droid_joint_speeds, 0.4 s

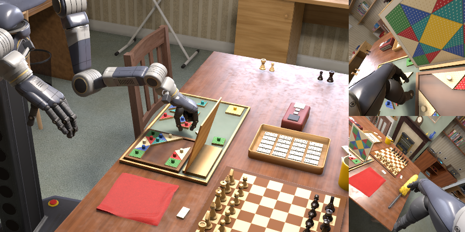R joints 96 67 -38 111 81 -108 -1, 325 -449 362, 0 0 -100, 100 0 0, 96, tips 15 -12 123, 21 106 124, 4 106 125, -13 107 122, -28 104 102. L joints -37 24 25 83 -30 -74 33, 549 111 60, -1 0 -100, -93 -36 1, 13, tips 15 -27 125, 15 -67 126, 7 -44 72, -10 -40 65, -21 -39 59. Torso joints 585. Base. Camera 873 -1413 1024, -20 84 -51, 97 25 2

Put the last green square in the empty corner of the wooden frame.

[0.00, 0.00, 0.00, 0.00, 0.00, 0.00, 0.00, 0.00, 0.000, 0.000, 0.000, 0.000, 0.000, 0.000, 0.000, 0.000, 0.000, 0.000, 0.000, 0.000, 0.000, 0.000, 0.000, 0.43, 0.55, 0.06, -0.77, 0.21, 0.45, -0.74, 0.86, 0.000, 0.000, 0.000, 0.000, 0.000, 0.000, 0.000, 0.000, 0.003, 0.000, -0.001, 0.003, 0.000, 0.000, 0.000, 0.000, 0.000, 0.000, 0.000]
